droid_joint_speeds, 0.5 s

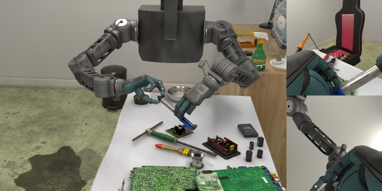R joints 64 33 -60 74 -26 49 56, 651 -14 247, 49 77 -40, -43 62 66, 22, tips 15 29 123, 23 66 125, 6 67 124, -10 40 66. L joints 64 21 -39 68 73 -68 6, 702 72 210, -9 -46 -88, -88 46 -15, 19, tips 14 -30 124, 23 -64 124, 6 -64 124, -10 -43 55. Torso joints 215. Camera 1985 87 820, -91 -11 -39, -12 99 0

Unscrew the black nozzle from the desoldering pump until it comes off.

[0.00, 0.01, 0.00, 0.02, -0.01, -0.02, -0.01, 0.80, -0.001, 0.001, 0.000, 0.000, -0.011, 0.001, 0.000, -0.009, 0.000, 0.000, 0.000, 0.001, 0.00, 0.00, 0.00, 0.00, 0.00, 0.00, 0.00, 0.96, 0.000, 0.000, 0.000, 0.000, 0.000, 0.000, 0.000, 0.000, 0.000, 0.000, 0.000, 0.000, 0.000]
